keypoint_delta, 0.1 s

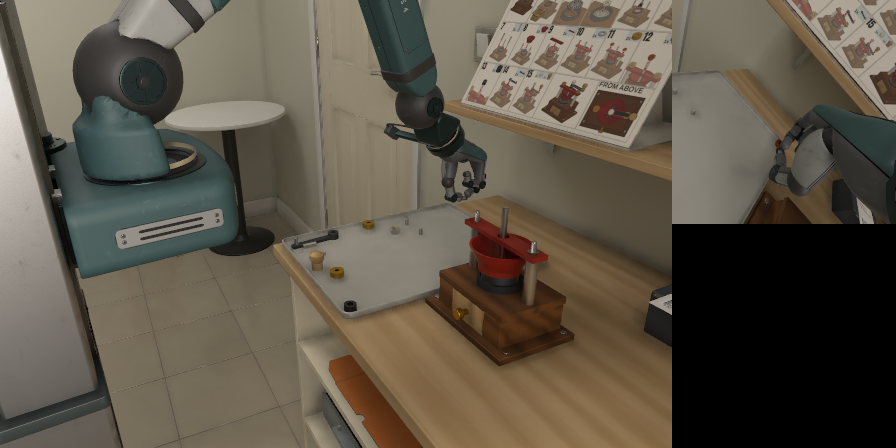R 222 379 951, 6 100 4, 83 -8 55, 3, tips 17 32 107, 18 57 109, 7 44 65. Base. Camera 525, -2 40 92, 100 4 0

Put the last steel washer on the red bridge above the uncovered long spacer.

R499479448505500502499501495t500503498i501496497m500500500 B500500500
